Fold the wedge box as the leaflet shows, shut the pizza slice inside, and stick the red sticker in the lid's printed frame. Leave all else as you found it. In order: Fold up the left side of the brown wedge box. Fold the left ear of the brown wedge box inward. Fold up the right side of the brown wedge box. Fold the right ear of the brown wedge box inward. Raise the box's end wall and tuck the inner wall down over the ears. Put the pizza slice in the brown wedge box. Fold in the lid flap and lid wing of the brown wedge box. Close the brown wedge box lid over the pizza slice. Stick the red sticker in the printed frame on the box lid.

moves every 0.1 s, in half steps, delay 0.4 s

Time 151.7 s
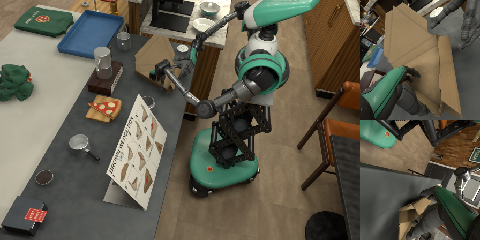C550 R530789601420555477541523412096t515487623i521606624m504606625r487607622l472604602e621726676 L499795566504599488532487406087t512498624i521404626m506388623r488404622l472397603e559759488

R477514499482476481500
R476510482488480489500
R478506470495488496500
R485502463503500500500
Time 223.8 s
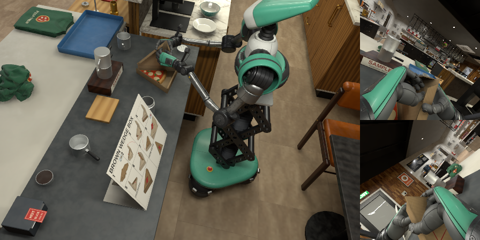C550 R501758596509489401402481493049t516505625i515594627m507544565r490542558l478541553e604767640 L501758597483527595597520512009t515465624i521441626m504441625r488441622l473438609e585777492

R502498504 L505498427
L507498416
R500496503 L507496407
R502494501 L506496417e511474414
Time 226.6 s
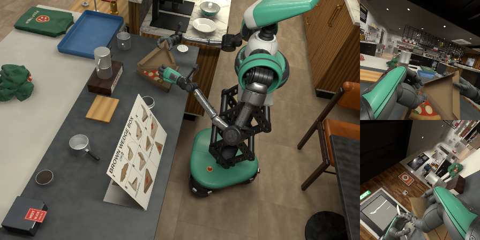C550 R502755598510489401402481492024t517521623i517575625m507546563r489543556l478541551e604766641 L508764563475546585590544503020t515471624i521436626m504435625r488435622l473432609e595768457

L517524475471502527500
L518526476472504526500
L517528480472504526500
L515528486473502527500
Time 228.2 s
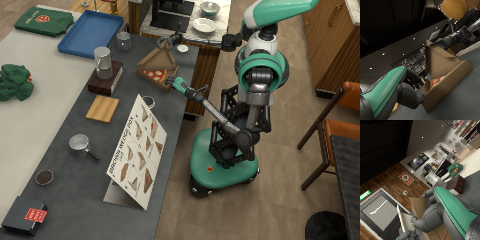C550 R502755598510489401402481492024t517521624i517575625m507546563r489543556l478541551e604766641 L515784556441565549550576459020t515471624i521435626m504435625r488435622l473432609e610771458

L502528501
L500522500
Rt501524494i500480495 L500520500
L500514500
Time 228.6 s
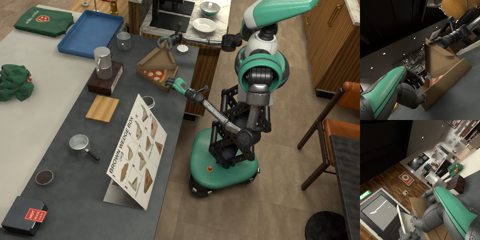C550 R502755598510489401402481492024t517521624i517575625m507546563r489543556l478541551e604766641 L515788557440565548551576460020t515471624i521435626m504435625r488435622l473432609e613773461

L500514500
Rt501525494i501478495
Li500504499
L497510500i500505499
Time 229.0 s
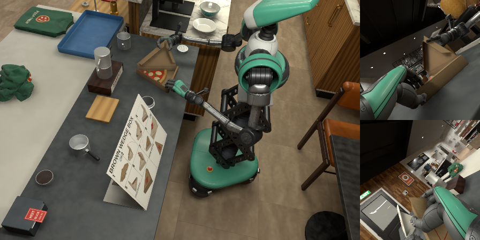C550 R502755598510489401402481492024t517521623i516575624m507546563r489543556l478541551e604766641 L515791557440564548550577460022t515471624i521433626m504435625r488435622l473432609e616774464

hold
Rt501523495i501480496 Li500506499m500502500
R500500494507500501500 Lm500503499
R500500482521498503500 Li500507498
R500500473534498503500 Li499508498
R501500469539498505500t500522495i501481496 Lm501503499
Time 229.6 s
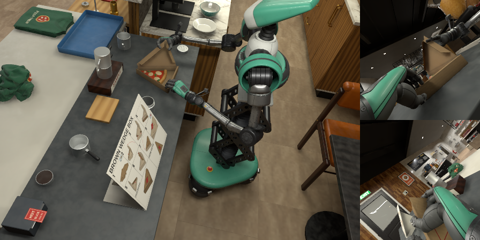C550 R502755598510489401402481492024t517522623i516575624m507546563r489543556l478541551e604766641 L515791557440564548550577460023t515471624i521432626m504434626r488435622l473432609e616774465

R501500469540498503500
R499502467540496503500t500520496i501483497 Li500508498
R499504467540496503500t500518496 Li500509498
R501506469539498505500t499516497i500485498
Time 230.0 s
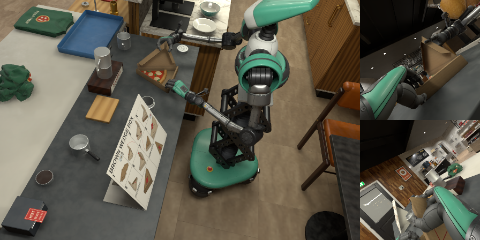C550 R503756593511509401403480488023t517522623i516575624m507546563r489543556l478541551e604764646 L515791557440564548550577460022t515471624i521433625m504435625r488435622l473432609e616774465

R500508470539498505500t499514497i500487498e486466531 Li500509499
R500510470540496503500t498512498i500489499e482464527 Li500510499
R500512470540496503500t498510498i500492499 Lm499503499
R500512470540498503500t498508499i500494500 Li499510498
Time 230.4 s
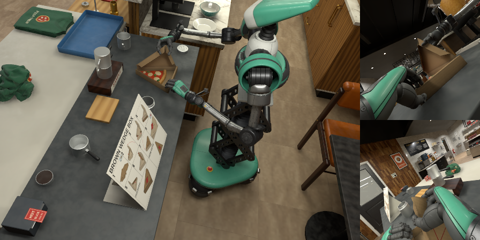C550 R503758587511536407404482481020t517524623i516574624m507546563r489543556l478541551e603758651 L515791557440564548550577460022t515471624i521433625m505435625r488435622l473432609e616774465

R500516470540498503500t498506499i500496500 Li499510497
R501516469540498503500t497505499i499497500
R501518472540496503500t497503500i499499500
R500520473540496503500t497501500i499501500m500499502r500500501l501500501 Li500510497
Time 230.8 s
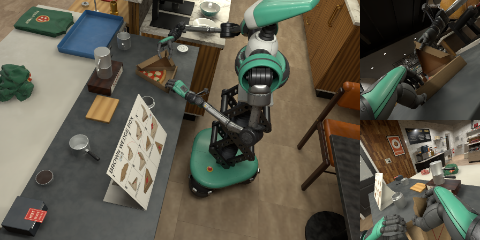C550 R504761581511560420404484475020t518524624i516573625m507545562r489543556l478541551e599752656 L515791557440564548550577460021t515471624i521434626m504435625r488435622l473432609e616774465

R499518477533498502500t497500500i500502500m500499503r500499503l501499502 Lm501502500
R498510487518498500500m500499505r500499504l501499503 Li499511497
Rt496502500l501499503 Li499511497
R496502502t496506499i499494499
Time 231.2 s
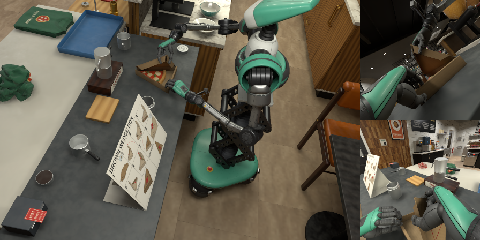C550 R505765577509579439405489471022t518523624i516575625m507545562r489543556l478541551e594747656 L515791557440564548550577460021t515471624i521434626m503436625r488435622l473432609e616774465

Rt497511498i500488498m499501501r500500499l501500500 Lm500502499
Rt497513497i500485498m499501499r500501498l500501498 Li500512497
R494504498501498498500i501488498m499501498r500501497
R494506492504496498500t496510498i500492499m500501498l500501498 Lm500502499
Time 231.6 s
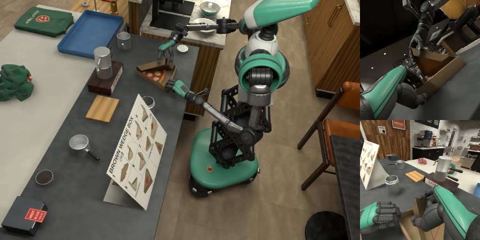C550 R505766575509584446405490469024t518522625i517578625m507543566r490542560l479540554e592746655 L515791557440564548550577460021t515471624i521434626m504435626r488435622l473432609e616774465

R492508488506494500500t496507499i500496500m500501498r500501498l500501498
R492506488506494500500t496505499i499499500m500500499l500500499 Li499512496
R492508488506494500500t496504499i499501500m500499501r500500501l501499501
R494510489506496500500t497503500i499501500m500499503r500499503l501499503
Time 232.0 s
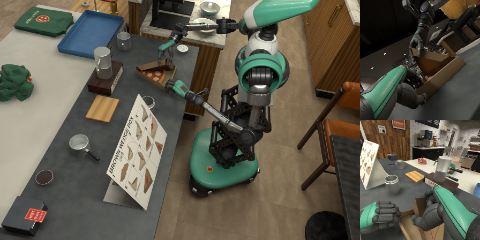C550 R504766575509584447405491469020t518523624i516573625m506545564r490542557l478541552e591746655 L515791557440564548550577460021t515471624i521435626m504436625r488435622l473432609e616774465

R496510489507498501500t498503500m500499504r500498504l501499503 Lm500501499
R497510492510500501500i499500500m500500505r500499504l500499503 Li500513496
R497512492510498501500t499503500i499501500m500500505r500499503l500499503
R497512492510498501500m500500504r500499503
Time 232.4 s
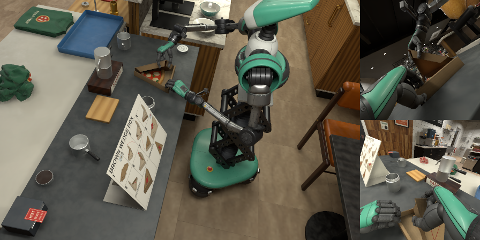C550 R504768573510587451406492466023t516522624i516575625m507544564r490542558l478541553e589746653 L515791557440564548550577460021t515471624i520434625m504436625r488435622l473432609e616774465

R497512492510500501500m500500504l501500502
R497512492510500501500t498505499i500497500 Li500514496
R497514492510500501500t498509498i500493499m500501500r500500499l501500500
R498512493511500499500t498510498i500492499m500501498r500501498l500500498
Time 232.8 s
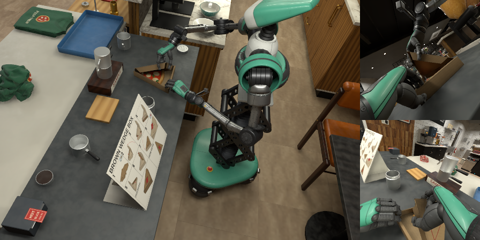C550 R504769571509590457407492465025t516520625i516577626m507543569r490541562l478540556e587746652 L515791557440564548550577460021t515471624i521434625m504435625r488435622l473432609e616774465

R498512493511500499500t498511498i500491499m500500497r500500497 Lm500502500
R498514493510498501500t498512498i500491499m500500497r500500497l500500498
R498514493510498501500t498510498i500494499m500500497r500500497l501501498
R498514493510498501500t498509498i500497499m500500497l501501498 Li499515496m500501500
